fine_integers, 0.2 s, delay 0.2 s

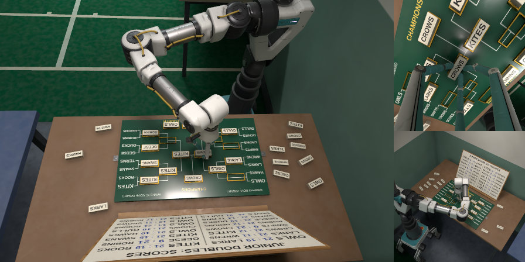R 434 -401 838, 1 -1 -100, -99 17 -1, 22, tips 0 -22 200, 10 10 198, -11 10 198. Base. Camera 825 -595 1743, -47 18 -87, 24 97 8
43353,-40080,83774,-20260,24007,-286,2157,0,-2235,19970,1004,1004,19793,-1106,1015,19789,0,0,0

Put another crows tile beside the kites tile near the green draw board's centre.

43360,-40042,82889,-20254,24011,-323,647,0,-1300,19748,715,401,19701,-885,545,19662,-12,1,-3
